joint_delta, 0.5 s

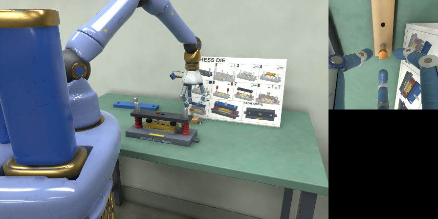R joints 43 45 -5 89 5 47 0, 415 -383 92, -1 0 -100, 63 -77 0, 42, tips 0 -29 147, 25 14 147, -25 14 146. Torso joints 583. Base. Camera -707 -299 469, 94 3 -34, 3 -100 -3

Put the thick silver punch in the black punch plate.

R498525499499498476498481t500509499i493496499m507496499 B500500500
